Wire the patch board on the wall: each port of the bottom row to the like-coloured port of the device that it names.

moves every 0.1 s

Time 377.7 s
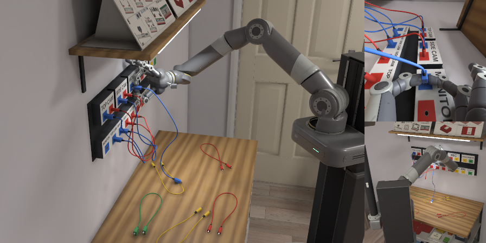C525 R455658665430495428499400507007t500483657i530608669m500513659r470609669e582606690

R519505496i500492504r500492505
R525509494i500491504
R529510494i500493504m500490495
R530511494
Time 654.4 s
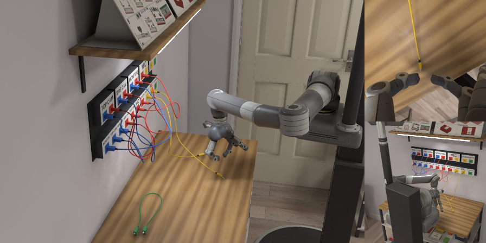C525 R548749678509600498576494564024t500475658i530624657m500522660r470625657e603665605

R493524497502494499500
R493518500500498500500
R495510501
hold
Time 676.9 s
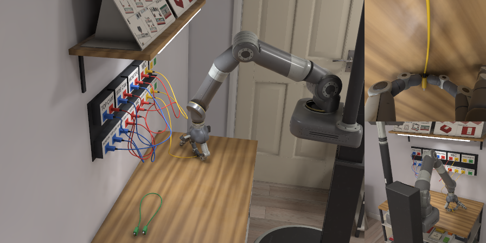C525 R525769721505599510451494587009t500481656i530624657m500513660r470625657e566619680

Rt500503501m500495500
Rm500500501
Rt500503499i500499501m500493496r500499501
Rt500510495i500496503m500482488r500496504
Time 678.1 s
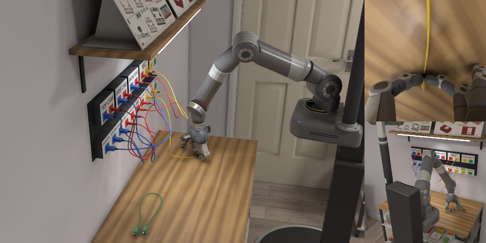C525 R525769721505599511451492587003t500483656i530613667m500509659r470607671e566619679

R501503500i500492505r500494503
R501501500i500492505r500499501
R501498500i500492505r500495503
R501493500i500492505r500495502
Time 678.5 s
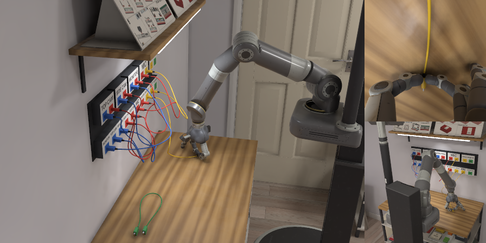C525 R525768722505599512451492587002t500483656i530609669m500509659r470603673e567619678

R501484499i500492505r500503498
R501478500i500493504
R500476500
R500479500
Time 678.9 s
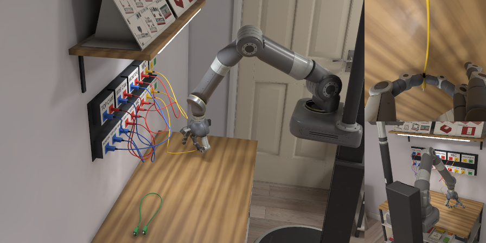C525 R525759721505599511451493587002t500483656i530601674m500509659r470605672e570613678

R500486500t500517489i500497501
R500493500
Ri500497501
Ri500496501
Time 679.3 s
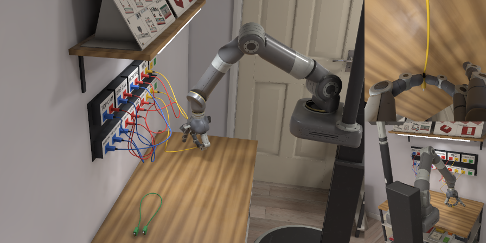C525 R525756721506599511451493587002t500483656i530597675m500509659r470606672e571610677

hold
hold
R503497501
R507493502
R515484503
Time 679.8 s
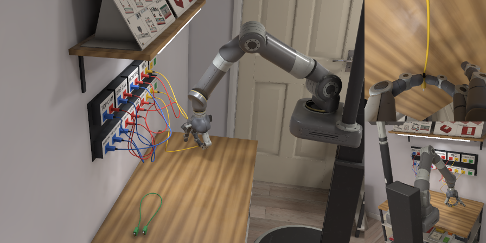C525 R527754722506599511451493587002t500483656i530594676m500509659r470606672e572609677

R522475504
R529468504499499500500
R533464503498497499500
R536461500495492498500
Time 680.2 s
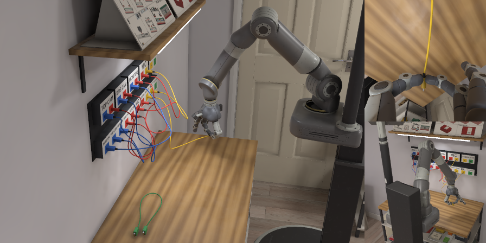C525 R540739723505599509448495585002t500483656i530594676m500509659r470606672e583595679

R537459495491487497500
R536458492487482497500
R533458491485478498500e544469524
R528459491484476501500e543474522
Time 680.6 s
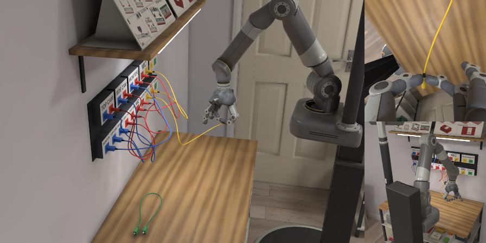C525 R555721719506600492425510566002t500483656i530594676m500509659r470606672e602579688

R523459491483475503500
R517460492483475505500
R512462494483476507500
R506463495484476509500
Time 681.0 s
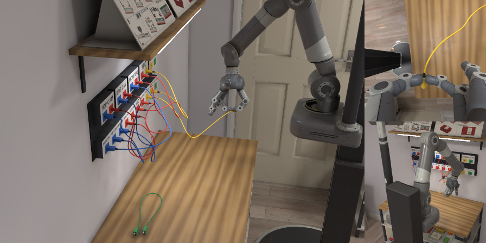C525 R562704716503595470406513531002t500483656i530594676m500509659r470606672e619571696

R500463497484476512500
R495465499484477515500
R490467501485477517500
R485468502486477519500
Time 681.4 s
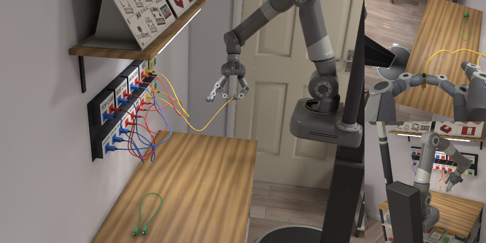C525 R560689715495587451400492495002t500483656i530594676m500509659r470606672e625569700

R480468503487478521500
R475470506488479523500
R471471507489480525500
R466473509490481527500
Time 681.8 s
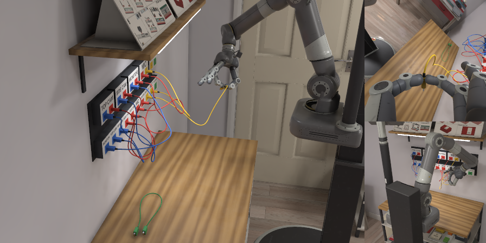C525 R549675716485574434416455469002t500483656i530594676m500509659r470606672e623571706

R461474510492482529500
R456476512493483530500
R452477514494484531500
R449480515495486531500e476520526
